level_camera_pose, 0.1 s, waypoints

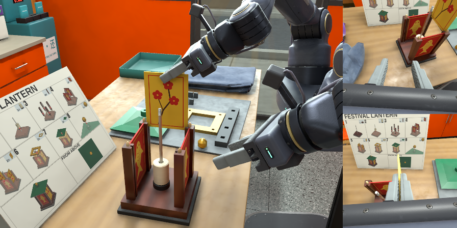R -14 270 738, -79 58 19, 23 0 97, 3. L 96 313 469, -64 62 47, 59 0 81, 44. Base. Camera 582, 0 45 89, 100 1 0
R497568434421558519523500597003 L524578367436562547559500581044 B500500500

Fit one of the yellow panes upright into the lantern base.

R497570434421558519523500597000
